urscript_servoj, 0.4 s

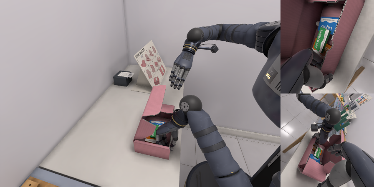R joints 73 68 -73 133 91 -52 -25, 401 -135 216, 24 7 -97, 9 99 9, 96, tips 15 -12 123, 21 106 124, 4 106 126, -12 106 122, -28 104 102. L joints 17 13 -41 118 1 -109 12, 411 102 30, -18 39 -90, -89 34 32, 0, tips 15 -38 124, 20 -53 124, 4 -49 122, -13 -53 122, -23 -59 110. Torso joints 685. Base. Camera 413 461 543, 25 -79 -56, -96 -28 -4
servoj([1.2798, 1.1796, -1.2705, 2.3236, 1.5851, -0.9016, -0.4426]) # right
rq_move(0) # right
set_thumb([0.015, -0.012, 0.123]) # right
set_index([0.021, 0.106, 0.124]) # right
set_middle([0.004, 0.106, 0.126]) # right
set_ring([-0.012, 0.106, 0.122]) # right
set_little([-0.028, 0.104, 0.102]) # right
servoj([0.3018, 0.2189, -0.7126, 2.0589, 0.0191, -1.9103, 0.2055]) # left
rq_move(255) # left
set_thumb([0.015, -0.038, 0.124]) # left
set_index([0.020, -0.053, 0.124]) # left
set_middle([0.004, -0.049, 0.122]) # left
set_ring([-0.013, -0.053, 0.122]) # left
set_little([-0.023, -0.059, 0.110]) # left
set_torso([0.685])
set_base([0.000, 0.000, 0.0000])

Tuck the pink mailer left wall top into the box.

servoj([1.0915, 1.1169, -1.4034, 2.3404, 1.1380, -0.6868, -0.3632]) # right
set_middle([0.004, 0.107, 0.125]) # right
set_ring([-0.012, 0.107, 0.122]) # right
set_little([-0.028, 0.105, 0.102]) # right
servoj([0.2973, 0.2204, -0.7048, 2.0570, 0.0267, -1.9072, 0.2075]) # left
set_thumb([0.018, -0.067, 0.110]) # left
set_index([0.020, -0.032, 0.113]) # left
set_middle([0.004, -0.048, 0.122]) # left
set_ring([-0.013, -0.051, 0.121]) # left
set_little([-0.046, -0.062, 0.110]) # left
set_torso([0.684])
set_base([0.000, 0.000, -0.0003])
